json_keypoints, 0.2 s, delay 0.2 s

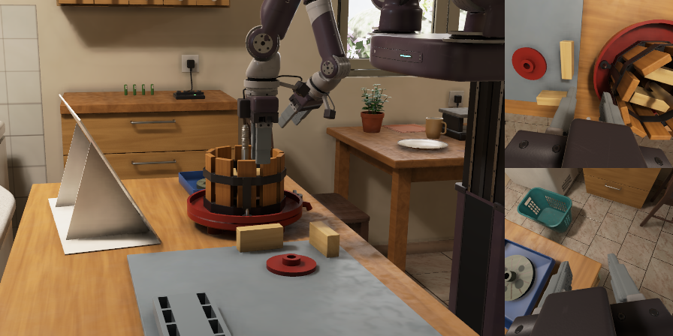R 248 -457 163, 40 -56 -73, -82 -58 0, 54. L 469 101 186, 0 0 -100, -4 -100 0, 36. Base. Camera 782 1371 465, -22 -95 -23, -97 22 1
{"right": {"points": [200.5, -389.5, 249.9, 278.3, -435.6, 162.7, 217.7, -478.6, 163.0]}, "left": {"points": [468.9, 101.0, 306.0, 468.2, 73.2, 185.9, 470.3, 129.1, 186.0]}, "base": [0.0, 0.0, 0.000]}

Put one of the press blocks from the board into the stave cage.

{"right": {"points": [200.5, -389.3, 250.0, 278.3, -435.5, 162.8, 217.6, -478.5, 163.2]}, "left": {"points": [458.4, 146.9, 236.6, 460.2, 114.0, 116.6, 456.3, 180.0, 116.6]}, "base": [0.0, 0.1, 0.000]}
